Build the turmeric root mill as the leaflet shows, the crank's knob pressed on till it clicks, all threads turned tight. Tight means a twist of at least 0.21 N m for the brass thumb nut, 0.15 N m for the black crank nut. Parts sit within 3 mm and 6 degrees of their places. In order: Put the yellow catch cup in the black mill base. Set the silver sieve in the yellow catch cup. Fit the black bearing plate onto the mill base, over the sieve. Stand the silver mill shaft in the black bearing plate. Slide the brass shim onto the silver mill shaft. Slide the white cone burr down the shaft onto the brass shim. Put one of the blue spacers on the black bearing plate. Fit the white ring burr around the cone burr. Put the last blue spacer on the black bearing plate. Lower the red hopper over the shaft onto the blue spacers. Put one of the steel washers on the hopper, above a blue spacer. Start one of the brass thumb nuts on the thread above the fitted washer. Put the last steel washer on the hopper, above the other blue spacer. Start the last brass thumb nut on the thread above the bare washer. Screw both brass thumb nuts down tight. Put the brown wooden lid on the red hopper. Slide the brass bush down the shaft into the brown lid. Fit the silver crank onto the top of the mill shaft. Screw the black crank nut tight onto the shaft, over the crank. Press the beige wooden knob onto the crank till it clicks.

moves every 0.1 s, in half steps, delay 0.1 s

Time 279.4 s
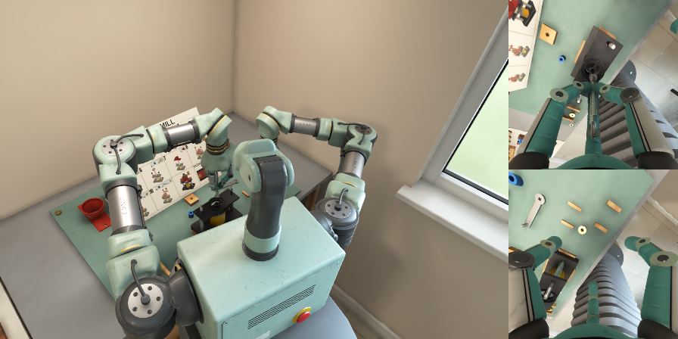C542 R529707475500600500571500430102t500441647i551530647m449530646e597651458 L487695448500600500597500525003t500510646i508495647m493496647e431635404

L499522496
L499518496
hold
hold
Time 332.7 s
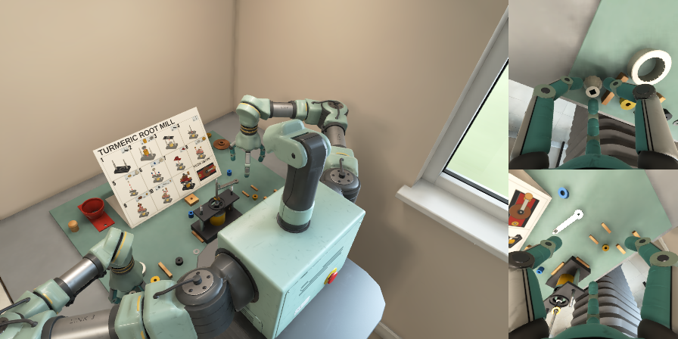C542 R512707490500600500587500450102t500441647i551530647m449530646e583652492 L431737375500600500476500597036t500525647i522487647m478487647e403668311

Lt500495500i495503500m504503500
Lt500495500i495503500m505502500
Lt500495500i495503500m505502500
Lt500499500i499500500m505503500
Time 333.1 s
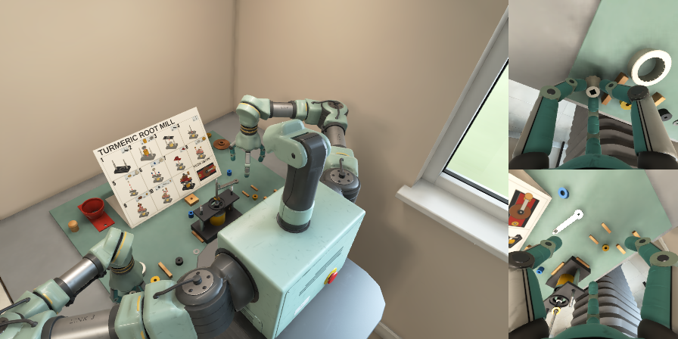C542 R512707490500600500587500450102t500441647i551530647m449530646e583652492 L431737375500600500476500597023t500519647i517490647m483491647e403668311

Lt500496498i495503497m504503498
Lt500491496i488507494m510506494
Lt500490495i486508493m511507493
L502496499
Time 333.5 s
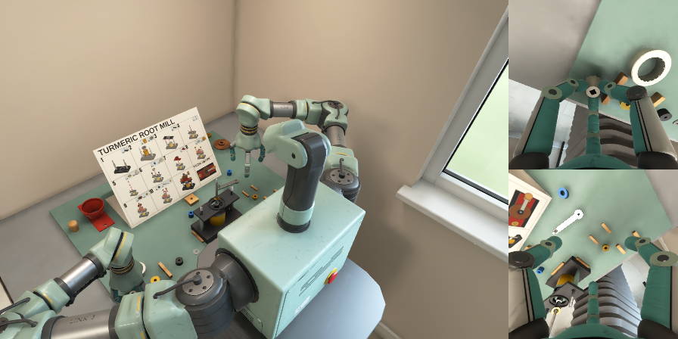C542 R512707490500600500587500450102t500441647i551530647m449530646e583652492 L431737375500600500476500597019t500517647i515491647m485492647e403667311

L504482501m511506494
L508464506i488507494
L522442525
L541426549500498500500
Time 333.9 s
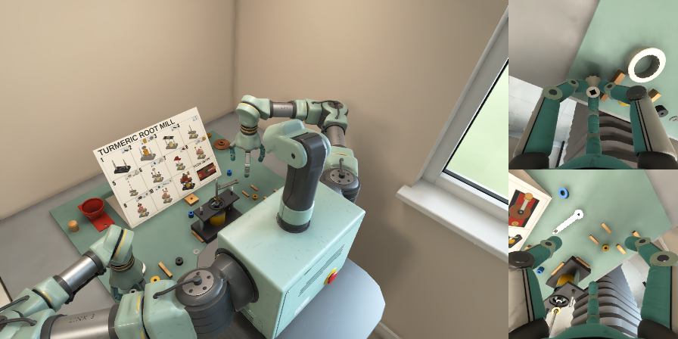C542 R512707490500600500587500450102t500441647i551530647m449530646e583652492 L431734375500600500476500597019t500517646i515491647m485492646e402667312

L562414574500484500500
L575408591500470500500
L583408603500462500500
L586410607500464500500
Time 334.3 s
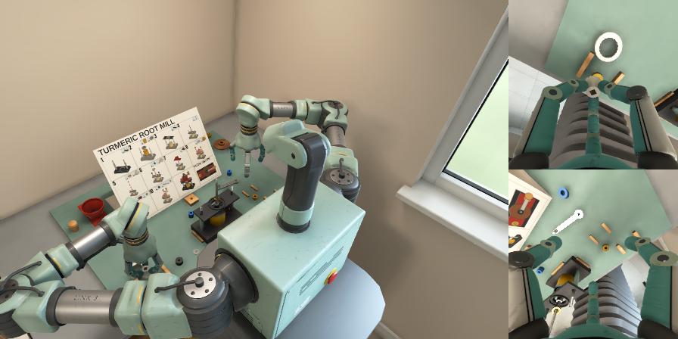C542 R512707490500600500587500450102t500441647i551530647m449530646e582652492 L442719388500600500466500594019t500517646i515491647m485492646e401662328

L588410606500468500500
L587410604500470500500
L587410604502472499500
L585412605502472499500
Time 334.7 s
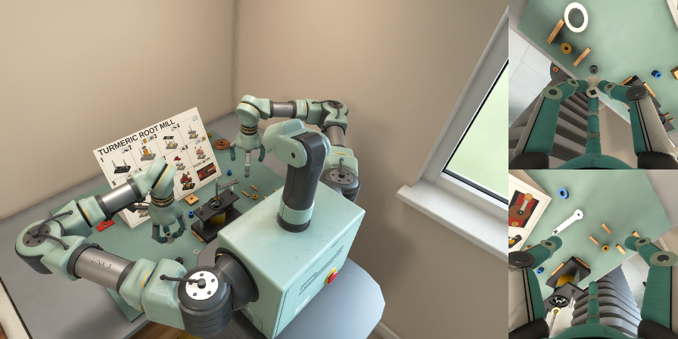C542 R512707491500600500587500450102t500441647i551530647m449530646e583652492 L457704408499600500448500585019t500517646i515491647m485492646e405656357

L586412607501472498500
L585412605499470498500
L585412605500466500500
L584414601502462499500
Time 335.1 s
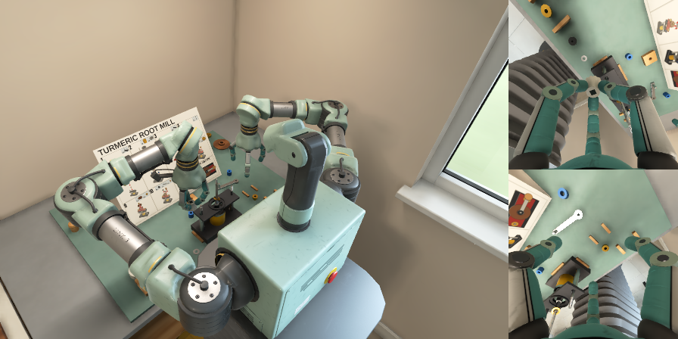C542 R513707491500600500587500450102t500441647i551530647m449530646e583652492 L471689427500600500433500575019t500517646i515491647m485492646e418646380

L575424591502468499500
L565436577502478499500
L547456555t500490496i487509493m513506493
L531472537502496499500t500491496i488508493m512505494
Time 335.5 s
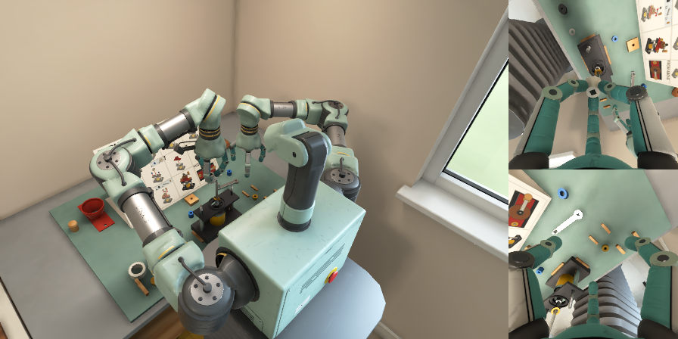C542 R513707491500600500587500450102t500441647i551530647m449530646e583652492 L485676444500600499421500561019t500517646i515491647m485492646e434635395

L516488518m512506494
Lm511506494
hold
hold
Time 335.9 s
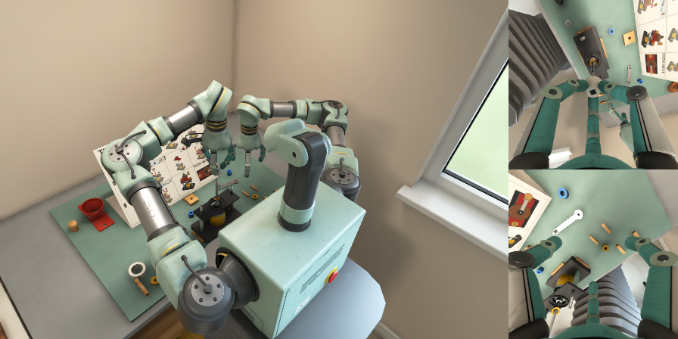C542 R512707491500600500587500450102t500441647i551530647m449530646e582652492 L487674448500600500421500561019t500517646i515492647m485492646e440632399

hold
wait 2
L498496494
hold
hold
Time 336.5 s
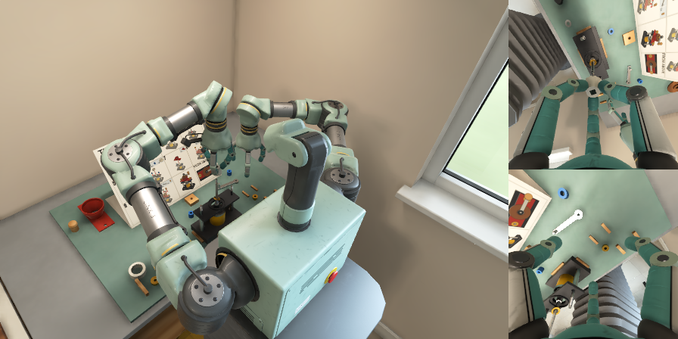C542 R513707491500600500587500450102t500441647i551530647m449530646e582652492 L487674448500600500421500561019t500517646i515492647m485492646e439632399

hold
L501498496
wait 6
L499508496
L499518496e500524506
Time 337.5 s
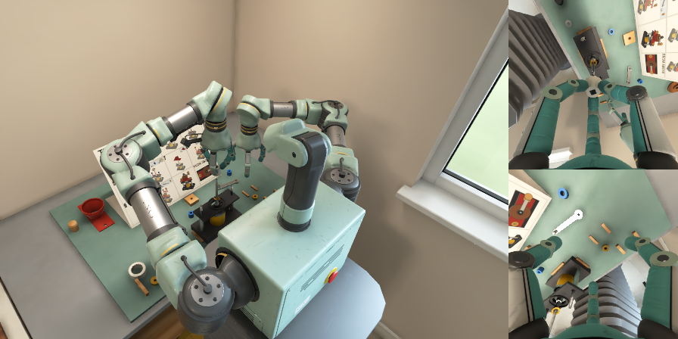C542 R512707491500600500587500450102t500441647i551530647m449530646e582652492 L487674447500600500421500561019t500517646i515492647m485492646e439632399

L499528498
L501530498501500502500
L501526498
L501522496
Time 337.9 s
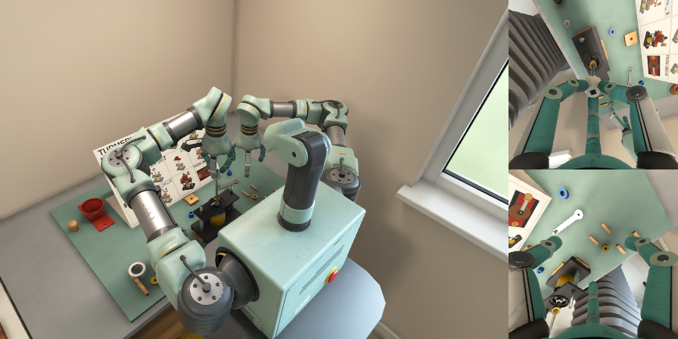C542 R512707491500600500587500450102t500441647i551530647m449530646e582651492 L487679448500600500421500561019t500517646i515492647m485492646e439636399

L499520496
L499522496
L499522496
L501522498
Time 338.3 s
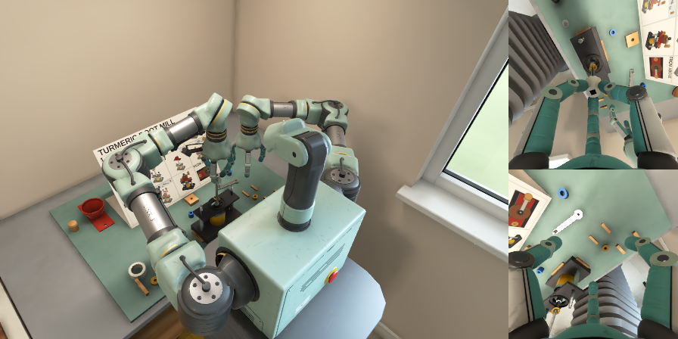C542 R513707491500600500587500450102t500441647i551530647m449530646e582651492 L487683448499600500421499561019t500517646i515492647m485492646e438639400

L501518498
L501514498
L499508496
hold
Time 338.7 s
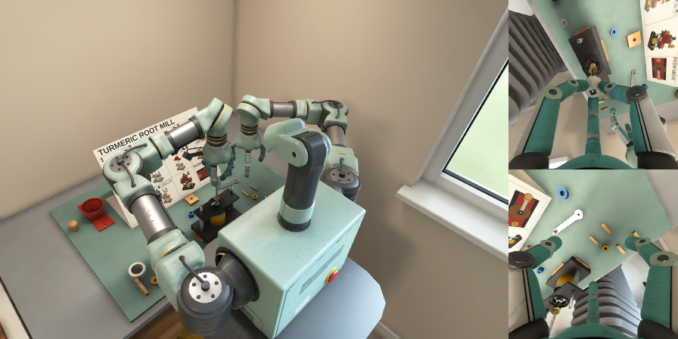C542 R512707491500600500587500450102t500441647i551530647m449530646e582651492 L487687448499600500421499561019t500517646i515492647m485492646e438642400

hold
hold
L501504496
L501510498
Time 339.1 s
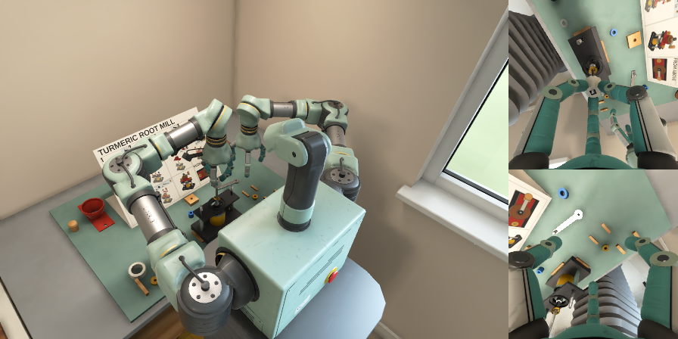C542 R512707491500600500587500450102t500441647i551530647m449530646e582651492 L487687448499600500421499561019t500517646i515492647m485492646e438643400

L501516498
L501516498
L501516496
L499516496
